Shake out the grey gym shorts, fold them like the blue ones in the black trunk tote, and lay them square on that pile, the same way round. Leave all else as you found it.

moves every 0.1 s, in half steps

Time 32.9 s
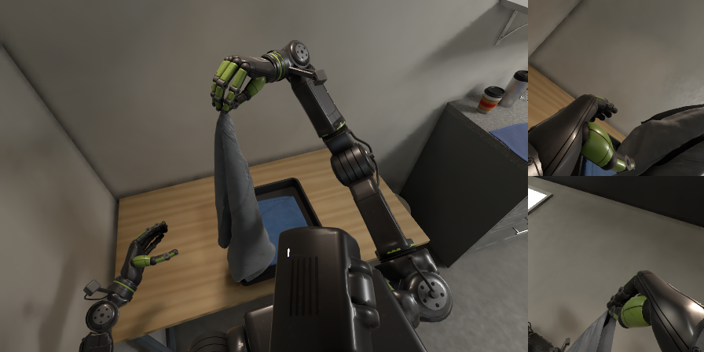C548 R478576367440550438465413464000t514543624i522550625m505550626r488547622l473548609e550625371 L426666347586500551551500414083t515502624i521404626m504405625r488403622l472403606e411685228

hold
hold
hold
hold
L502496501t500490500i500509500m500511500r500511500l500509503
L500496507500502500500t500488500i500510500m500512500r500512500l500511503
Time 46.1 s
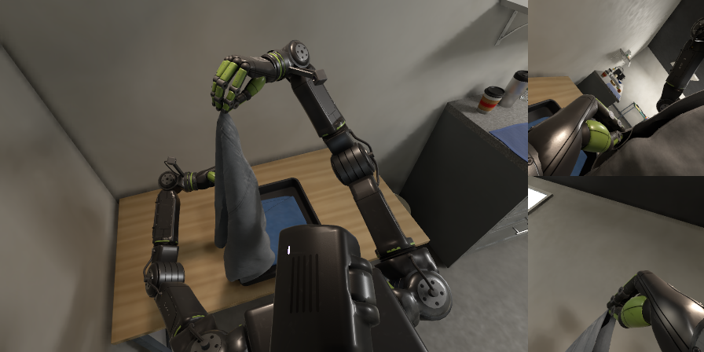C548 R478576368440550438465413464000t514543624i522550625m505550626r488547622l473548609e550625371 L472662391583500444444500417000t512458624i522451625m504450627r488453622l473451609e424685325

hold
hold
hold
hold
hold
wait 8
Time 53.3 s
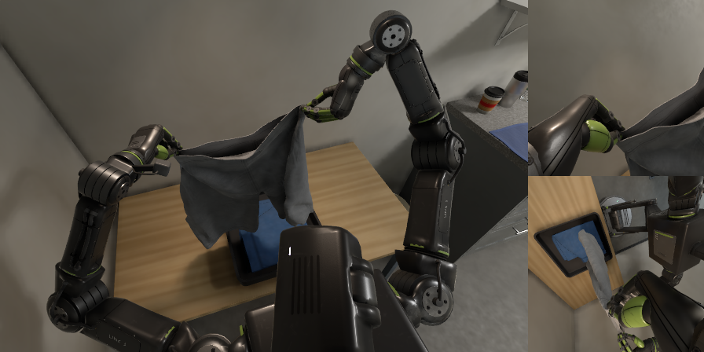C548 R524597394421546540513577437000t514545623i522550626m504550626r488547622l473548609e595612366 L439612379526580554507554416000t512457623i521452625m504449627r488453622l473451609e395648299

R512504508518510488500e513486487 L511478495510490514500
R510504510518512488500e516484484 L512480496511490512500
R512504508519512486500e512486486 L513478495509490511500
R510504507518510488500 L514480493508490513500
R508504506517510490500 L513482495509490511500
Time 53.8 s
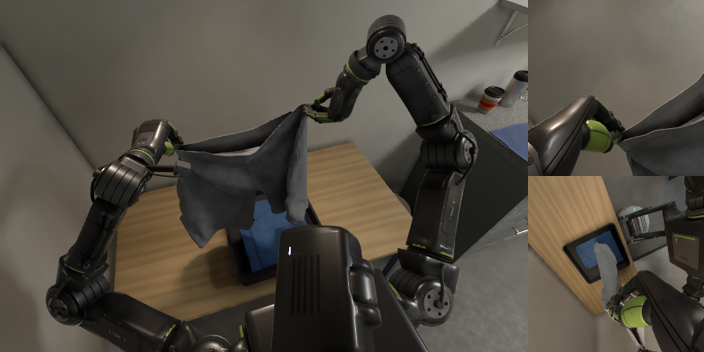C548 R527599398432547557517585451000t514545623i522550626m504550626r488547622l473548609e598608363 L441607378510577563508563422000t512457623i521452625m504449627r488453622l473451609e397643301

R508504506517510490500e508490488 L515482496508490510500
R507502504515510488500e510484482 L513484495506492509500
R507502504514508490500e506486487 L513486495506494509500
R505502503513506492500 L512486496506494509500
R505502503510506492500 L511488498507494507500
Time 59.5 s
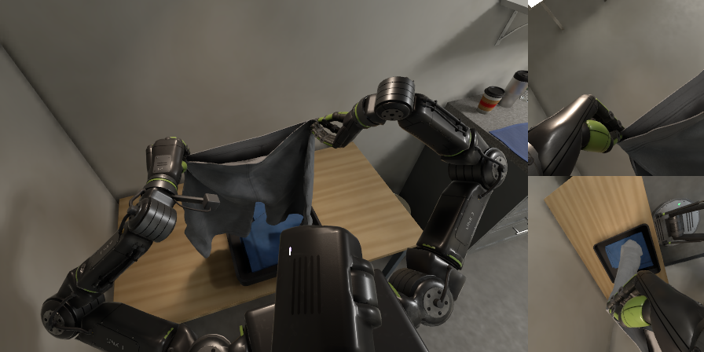C548 R533612398433524570517597483000t514545623i522550626m504550626r488547622l473548609e617618359 L445611373495564577504577436000t512457623i521452625m504449627r488453622l473451609e394647296

hold
hold
hold
hold
hold
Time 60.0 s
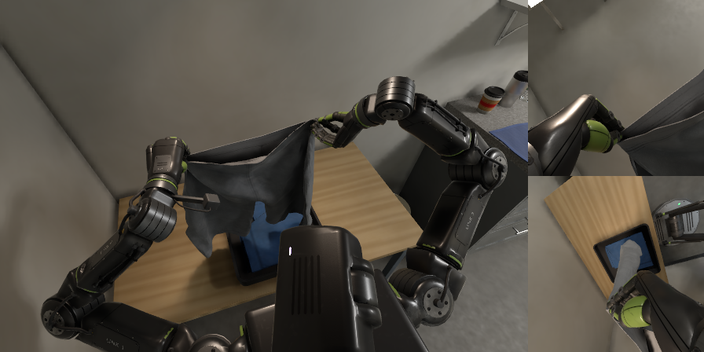C548 R533612398433524570517597483000t514545623i522550626m504550626r488547622l473548609e617618359 L445611373495564577504577436000t512457623i521452625m504449627r488453622l473451609e394647296

hold
hold
R496456524e476474500 L491456523
R488416550e448454506 L485416550e524458550
R484400562e429446508 L484400562
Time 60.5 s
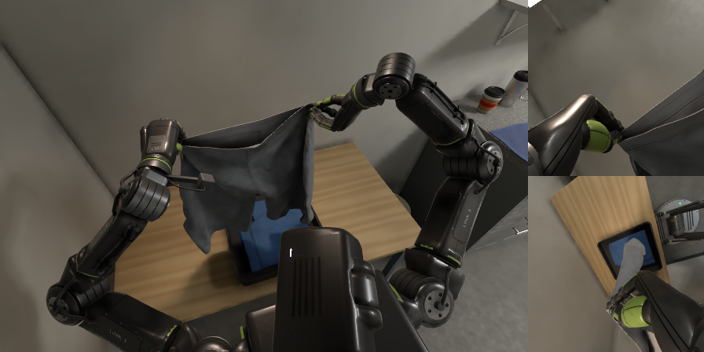C548 R531600405433524570517597482000t514545623i522550626m504550626r488547622l473548609e611613359 L443600380495564576504576436000t512457623i521452625m504449627r488453622l473451609e397643302

R485402565e422446505 L483400564
R486402560e415444498 L483402561
R491430538e436458495 L490428539
L498466511
R510520478 L506518477
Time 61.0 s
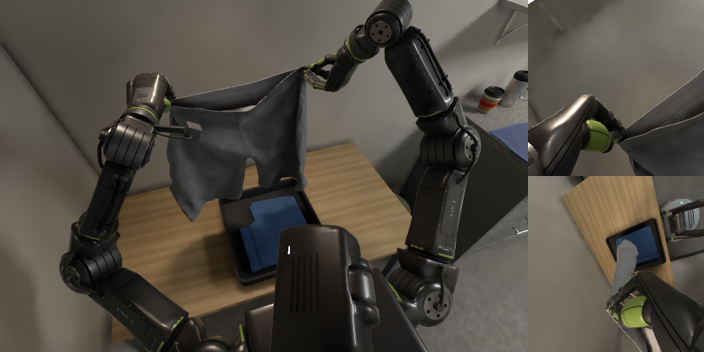C548 R528585415433524570517597482000t514545623i522550626m504550626r488547622l473548609e595602359 L440585391495565576504576436000t512457623i521452625m504449627r488453622l473451609e405631312

R518566452 L513564449
R522592435 L518592435
R523598431e581556495 L518596430
R523600431e574550487 L517598432
R517576446 L513572449
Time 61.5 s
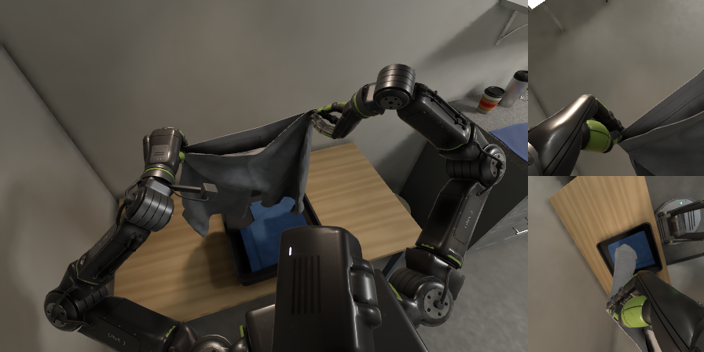C548 R533609399433524571517597483000t514545623i522550626m504550626r488547622l473548609e614615359 L445609374494564577504577436000t512457623i521452625m504449627r488453622l473451609e396645299

R510534475 L505532475
R499482512 L496482509
R491438542 L488436543
R485412558 L484408559
R484404562 L482400563e535446555
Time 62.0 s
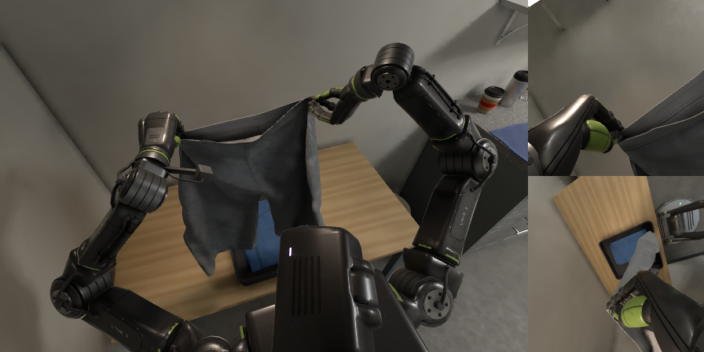C548 R530598407433525570517597482000t514545623i522550626m504550626r488547622l473548609e609612360 L443597382495565576504576435000t512457623i521452625m504449627r488453622l473451609e398642304

R487402559 L484400559e540438549
R490414547 L487412547
R497452522 L494450523
R504500493 L502498494
R514550461e555532504 L511548462
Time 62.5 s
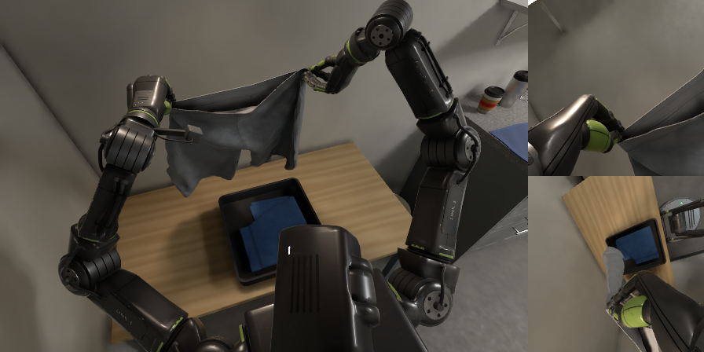C548 R528586414433524570517597483000t514545623i522550626m504550626r488547622l473548609e596603360 L440587389495564576504577436000t512457623i521452625m504449627r488453622l473451609e404632311

R520584441e582550500 L517582439
R524600432e584558497 L519594429
R524600429e577558494 L519596429500500500500
R520588439e561548493 L514586440
R512550465e533528494 L506550466
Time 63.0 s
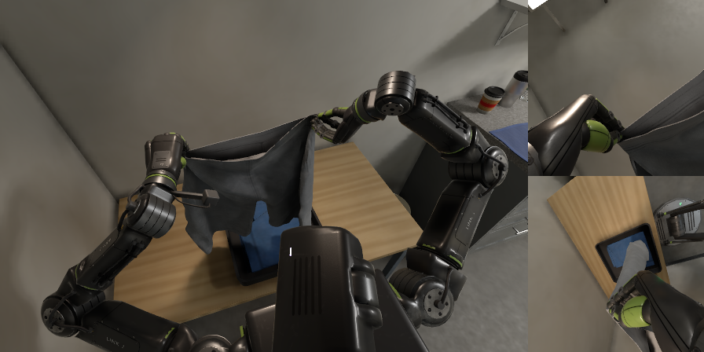C548 R533610398433524570517597483000t514545623i522550626m504550626r488547622l473548609e616617359 L445610373495563577504577437000t512457623i521452625m504449627r488453622l473451609e395646297

R502504497 L499504497
R494456530 L491452530
R487420554 L485416555
R484404562 L482402563
R486402560e425442500 L483398561
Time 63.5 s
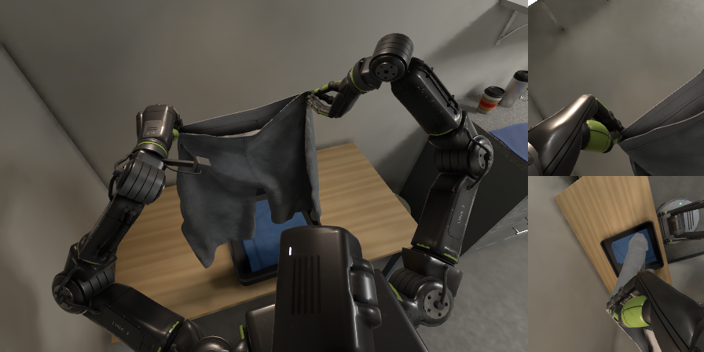C548 R530594410433525570517597482000t514545623i522550626m504550626r488547622l473548609e606610360 L442595385495565576504576436000t512457623i521452625m504449627r488453622l473451609e399640306

R487406554 L485400555
R493436532502502501500 L492434533
R501480506 L498478506
R511530473 L508528474
R520572446 L515570445e463546458
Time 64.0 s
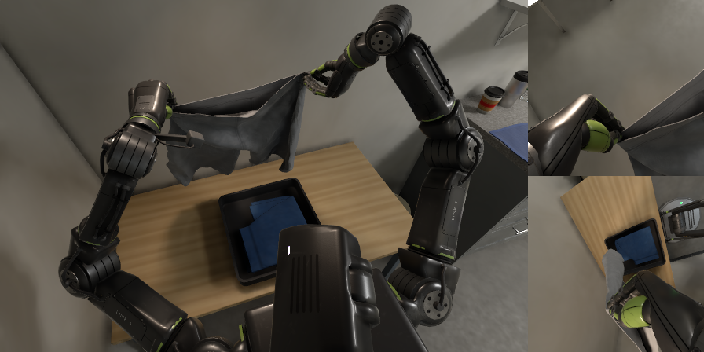C548 R529589412433524570517597483000t514545623i522550626m504550626r488547622l473548609e598604360 L441589388495564577504577436000t512457623i521452625m504449627r488453622l473451609e404634311

R525594435 L519592433e457552442
R524600432 L518598430
R522598433e573552489 L517594432
R515568452 L510564453
L504526481
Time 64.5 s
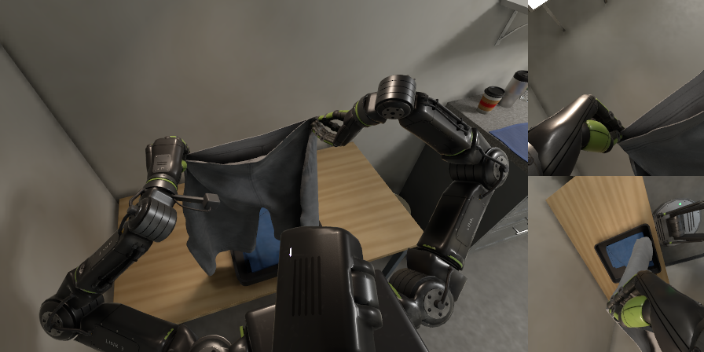C548 R533611397433524570517597483000t514545623i522550626m504550626r488547622l473548609e617617358 L446611373495563577504577437000t512457623i521452625m504449627r488453622l473451609e394646296

R502506497
hold
hold
hold
hold
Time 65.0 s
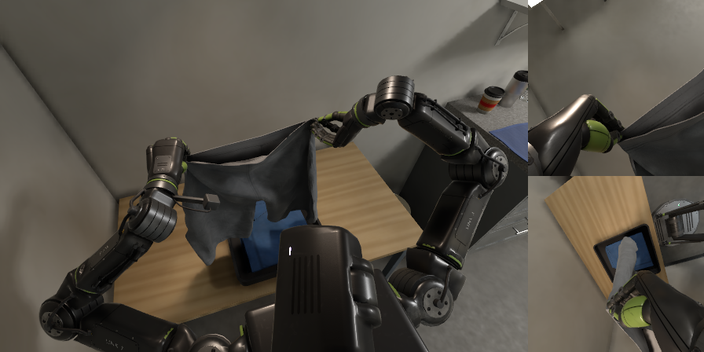C548 R533611398433524570517597483000t514545623i522550626m504550626r488547622l473548609e617618358 L445611373495564577504577436000t512457623i521452625m504449627r488453622l473451609e394647295

hold
hold
hold
hold
hold
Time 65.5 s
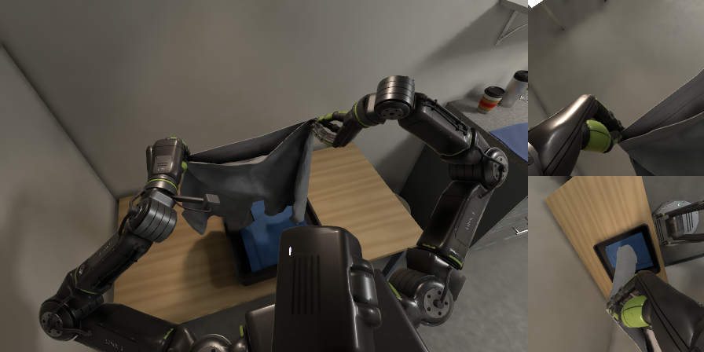C548 R533611398433524570517597483000t514545623i522550626m504550626r488547622l473548609e617618358 L445611373495564577504577436000t512457623i521452625m504449627r488453622l473451609e394647295

hold
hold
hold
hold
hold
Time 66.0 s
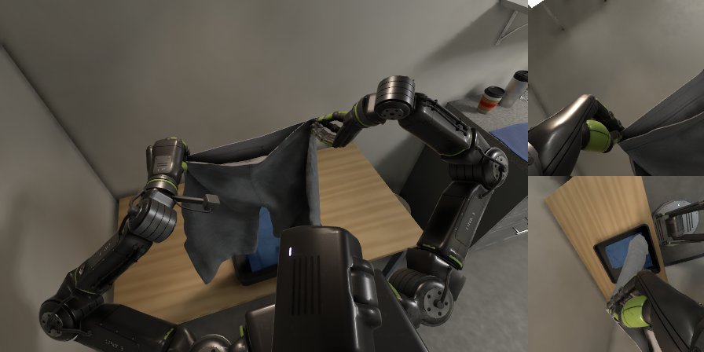C548 R533611398433524570517597483000t514545623i522550626m504550626r488547622l473548609e617618358 L445611373495564577504577436000t512457623i521452625m504449627r488453622l473451609e394647295

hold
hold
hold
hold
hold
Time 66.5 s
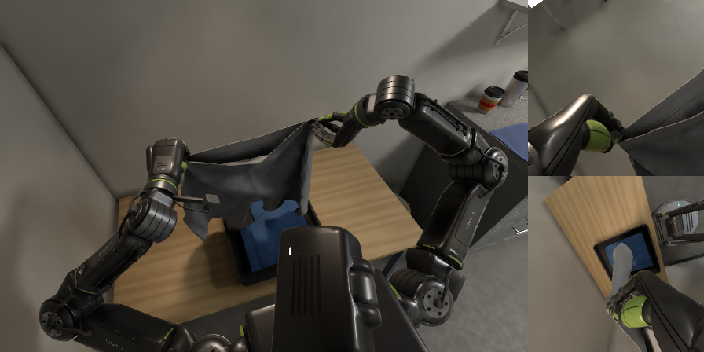C548 R533611398433524570517597483000t514545623i522550626m504550626r488547622l473548609e617618358 L445611373495564577504577436000t512457623i521452625m504449627r488453622l473451609e394647295

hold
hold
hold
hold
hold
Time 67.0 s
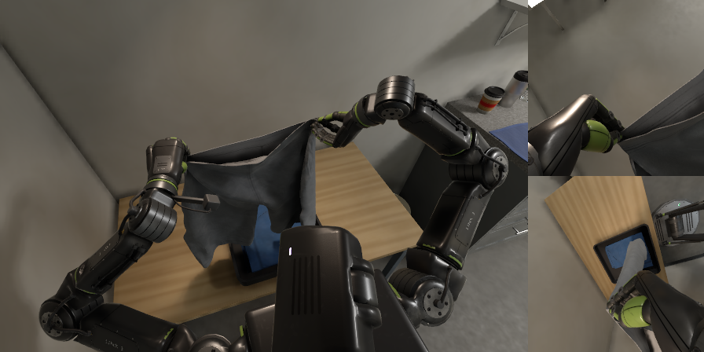C548 R533611398433524570517597483000t514545623i522550626m504550626r488547622l473548609e617618358 L445611373495564577504577436000t512457623i521452625m504449627r488453622l473451609e394647295

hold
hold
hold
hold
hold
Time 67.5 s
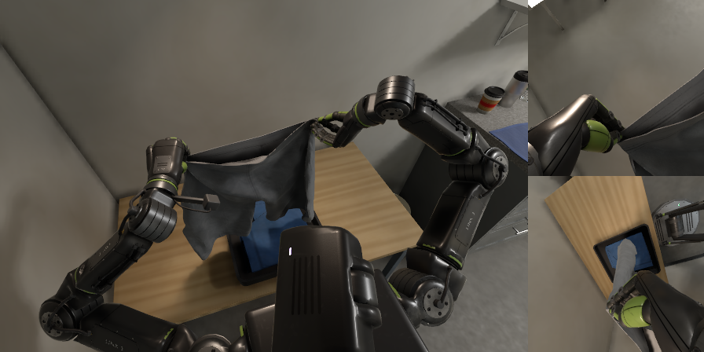C548 R533611398433524570517597483000t514545623i522550626m504550626r488547622l473548609e617618358 L445611373495564577504577436000t512457623i521452625m504449627r488453622l473451609e394647295

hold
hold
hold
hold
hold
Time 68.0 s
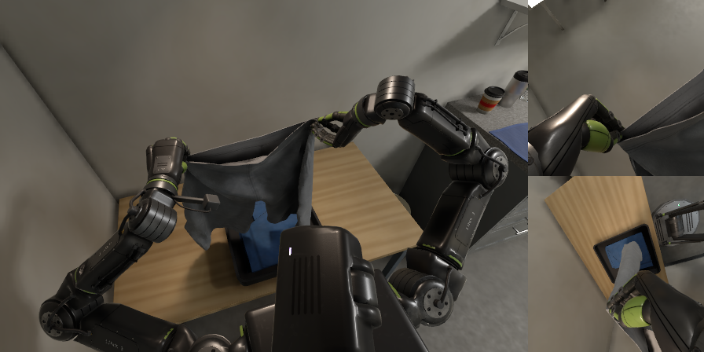C548 R533611398433524570517597483000t514545623i522550626m504550626r488547622l473548609e617618358 L445611373495564577504577436000t512457623i521452625m504449627r488453622l473451609e394647295

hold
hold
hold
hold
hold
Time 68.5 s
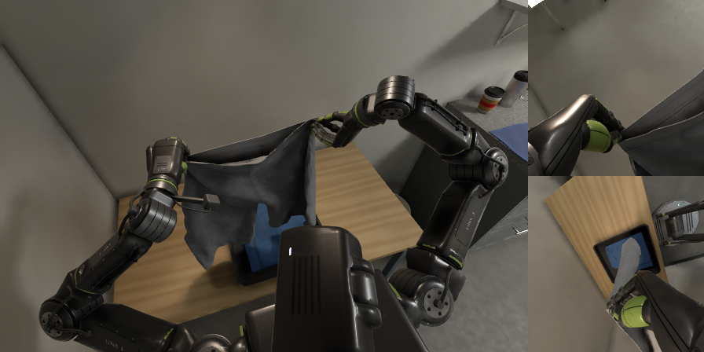C548 R533611398433524570517597483000t514545623i522550626m504550626r488547622l473548609e617618358 L445611373495564577504577436000t512457623i521452625m504449627r488453622l473451609e394647295

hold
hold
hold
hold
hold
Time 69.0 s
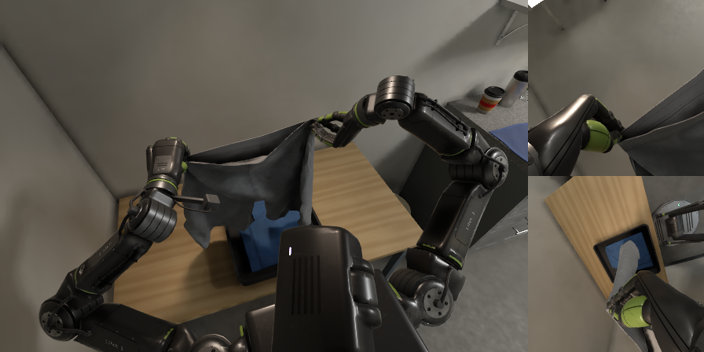C548 R533611398433524570517597483000t514545623i522550626m504550626r488547622l473548609e617618358 L445611373495564577504577436000t512457623i521452625m504449627r488453622l473451609e394647295

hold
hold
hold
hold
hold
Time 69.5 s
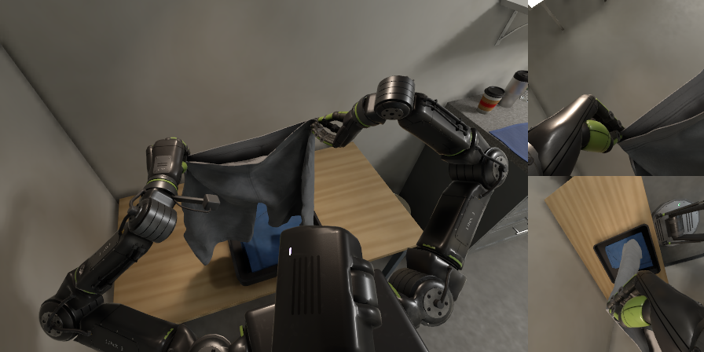C548 R533611398433524570517597483000t514545623i522550626m504550626r488547622l473548609e617618358 L445611373495564577504577436000t512457623i521452625m504449627r488453622l473451609e394647295

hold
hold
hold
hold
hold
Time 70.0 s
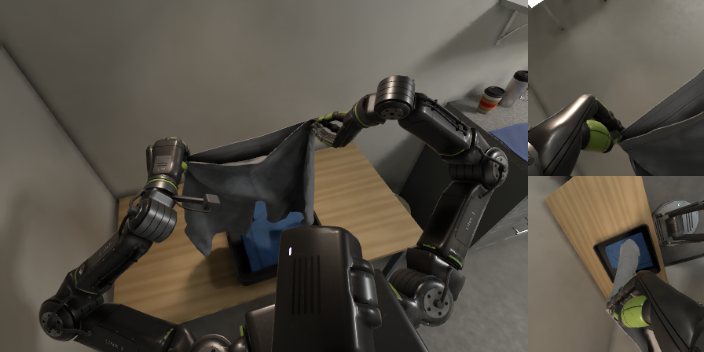C548 R533611398433524570517597483000t514545623i522550626m504550626r488547622l473548609e617618358 L445611373495564577504577436000t512457623i521452625m504449627r488453622l473451609e394647295

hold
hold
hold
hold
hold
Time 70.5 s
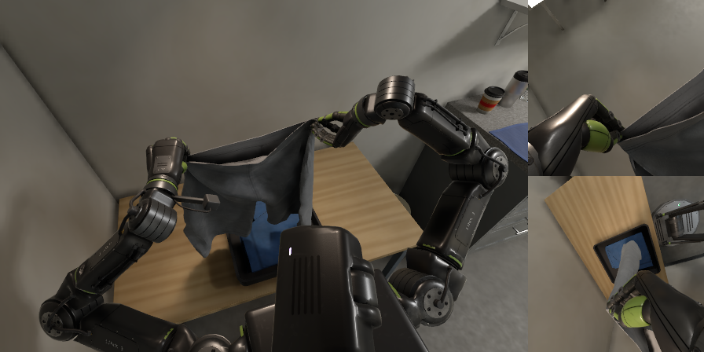C548 R533611398433524570517597483000t514545623i522550626m504550626r488547622l473548609e617618358 L445611373495564577504577436000t512457623i521452625m504449627r488453622l473451609e394647295

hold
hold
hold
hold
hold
